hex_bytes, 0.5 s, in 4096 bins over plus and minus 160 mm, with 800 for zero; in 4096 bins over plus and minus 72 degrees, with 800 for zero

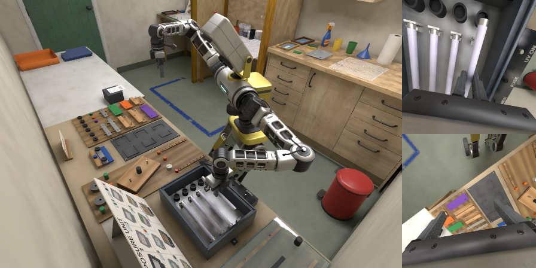R -220 545 1210, 0 100 0, 29 0 -96, 110. L 83 820 602, 0 100 0, 78 0 62, 14. Base. Camera 888, 1 64 77, 100 -1 0

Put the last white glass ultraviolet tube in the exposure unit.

80080080080080080000079E80183F8048157FFEDD800800800
